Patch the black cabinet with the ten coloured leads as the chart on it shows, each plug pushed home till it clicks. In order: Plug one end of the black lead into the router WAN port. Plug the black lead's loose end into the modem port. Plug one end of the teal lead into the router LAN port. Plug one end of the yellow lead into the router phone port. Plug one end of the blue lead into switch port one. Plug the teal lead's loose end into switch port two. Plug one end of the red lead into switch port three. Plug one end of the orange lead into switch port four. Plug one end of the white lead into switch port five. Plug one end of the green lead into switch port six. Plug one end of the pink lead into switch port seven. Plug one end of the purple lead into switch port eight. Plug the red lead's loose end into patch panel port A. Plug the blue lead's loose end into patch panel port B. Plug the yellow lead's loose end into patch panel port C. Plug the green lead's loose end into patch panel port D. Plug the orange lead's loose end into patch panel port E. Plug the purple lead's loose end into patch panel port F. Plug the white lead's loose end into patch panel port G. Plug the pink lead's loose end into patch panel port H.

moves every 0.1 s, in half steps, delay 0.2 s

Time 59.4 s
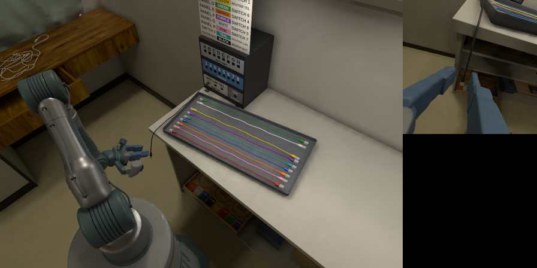C551 R416753428560560553567500426030e378618390

R520528513
R519520512
R518516516
R509508514
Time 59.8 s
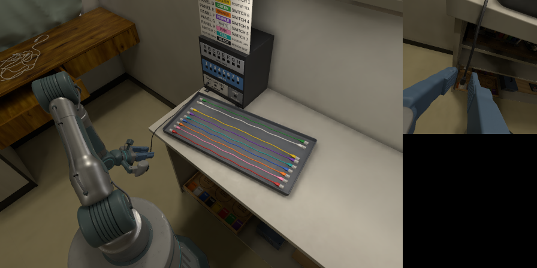C551 R420761431559563550566498425027e382624396

R498500509
hold
hold
hold
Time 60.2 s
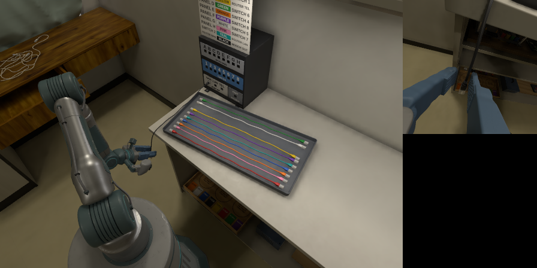C551 R422763434559563550566498425027e384627398

R500496500500500500473
hold
hold
R500498497
hold
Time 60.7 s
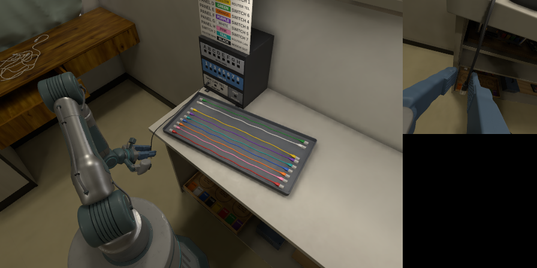C551 R421763435559563550566498425022e384627398

hold
hold
hold
R500464494510522509500
R498428490519544518500
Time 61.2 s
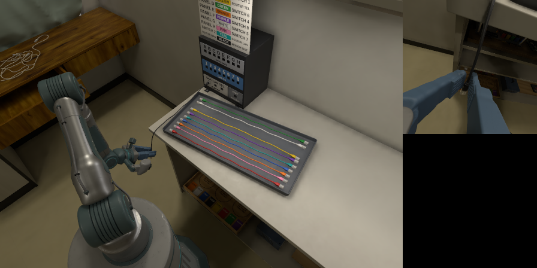C551 R421763435559563550566498425010e384627398

R497414488523552522500
R498420490524552523500
R502424494525552527500
R503424494524550528500
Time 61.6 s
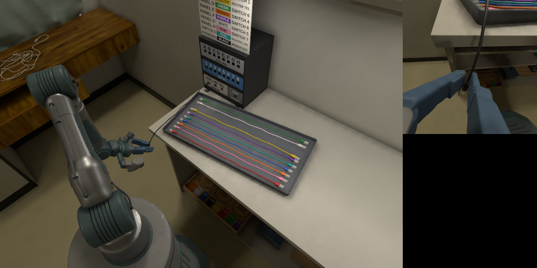C551 R421750433564565541540516410010e386616392

R506424496524550528500
R510426497523550527500
R516428498523550527500
R519428499526548529500
